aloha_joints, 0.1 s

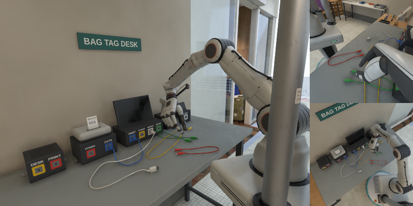R joints -15 41 80 -121 -118 110, 493 162 922, -31 -36 -88, -66 75 -8, 8, tips 21 45 176, 22 87 178, 9 62 106, -14 57 94, -30 55 85. Torso joints 499. Base. Camera -342 519 1268, 95 -23 -20, -24 -97 -5
[-0.265, 0.719, 1.390, -2.110, -2.068, 1.922, 0.06, 0.021, 0.045, 0.176, 0.022, 0.087, 0.178, 0.009, 0.062, 0.106, -0.014, 0.057, 0.094, -0.030, 0.055, 0.085, 0.499, 0.000, 0.000, 0.000]

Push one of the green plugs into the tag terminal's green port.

[-0.267, 0.693, 1.492, -2.227, -1.912, 1.813, 0.06, 0.021, 0.045, 0.176, 0.022, 0.088, 0.178, 0.009, 0.062, 0.106, -0.014, 0.057, 0.094, -0.030, 0.055, 0.085, 0.499, 0.000, 0.000, 0.000]
